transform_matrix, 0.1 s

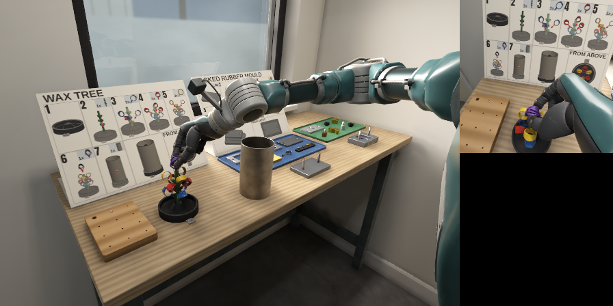R 582 -74 135, 20 51 -84, 93 -38 0, 0, tips 15 38 123, 17 53 124, 7 45 63, -10 43 56, -22 42 51. Camera 142 304 414, 55 -73 -41, -79 -61 2
matrix: 0.317 0.926 0.203 0.582 0.776 -0.376 0.506 -0.074 0.545 -0.004 -0.838 0.135; gripper: 0.000; thumb: 0.015 0.038 0.123; index: 0.017 0.053 0.124; middle: 0.007 0.045 0.063; ring: -0.010 0.043 0.056; little: -0.022 0.042 0.051

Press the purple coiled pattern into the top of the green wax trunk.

matrix: 0.317 0.927 0.202 0.581 0.776 -0.376 0.507 -0.074 0.545 -0.004 -0.838 0.135; gripper: 0.008; thumb: 0.015 0.029 0.124; index: 0.016 0.063 0.125; middle: 0.007 0.045 0.065; ring: -0.010 0.042 0.058; little: -0.021 0.039 0.054
